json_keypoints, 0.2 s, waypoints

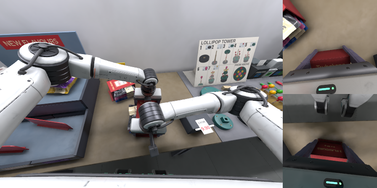R 309 -22 785, 13 0 -99, 2 100 0, 109. L 477 -26 778, 12 0 -99, -1 -100 0, 109. Base. Camera 148 1 1281, 65 1 -76, 1 -100 0
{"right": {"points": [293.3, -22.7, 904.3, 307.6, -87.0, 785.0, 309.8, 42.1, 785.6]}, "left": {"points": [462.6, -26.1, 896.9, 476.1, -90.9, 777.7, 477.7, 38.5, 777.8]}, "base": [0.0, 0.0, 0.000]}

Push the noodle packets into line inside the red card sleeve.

{"right": {"points": [293.7, -22.1, 896.3, 307.6, -84.5, 777.2, 310.1, 39.7, 777.2]}, "left": {"points": [463.0, -25.5, 896.6, 476.3, -89.1, 777.7, 478.4, 36.4, 777.1]}}
